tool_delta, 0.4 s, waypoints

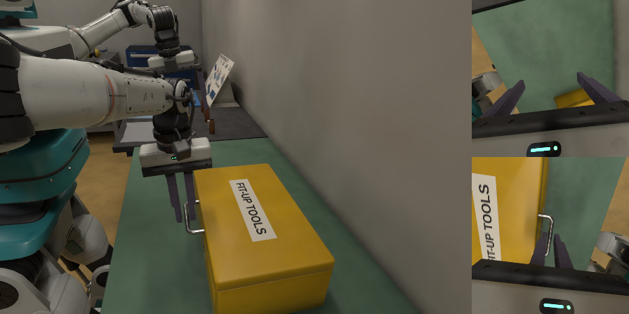R -98 385 465, 6 100 1, -97 6 -22, 17. L -157 269 838, 17 98 4, 98 -18 9, 128. Base. Camera 511, 1 46 89, 100 -3 0

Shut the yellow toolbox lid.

R501500472500500500503 L500500500 B500500500
